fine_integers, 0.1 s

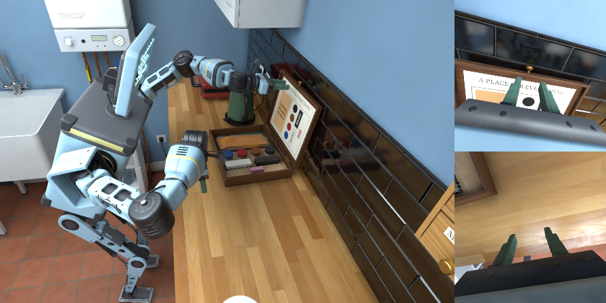R 432 -165 115, 9 2 -100, 18 -98 0, 57. L 771 179 370, 98 14 -11, 14 -99 0, 36. Base. Camera 482 -946 885, 4 79 -62, 100 -2 3
43181,-16513,11478,-31156,-2818,-1449,5678,77107,17854,37031,-22668,-1634,-20361,3592,0,0,0

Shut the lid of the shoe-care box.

43173,-16509,11477,-31151,-2819,-1441,5678,79533,18559,37816,-22697,-1636,-20345,3592,0,-1,0
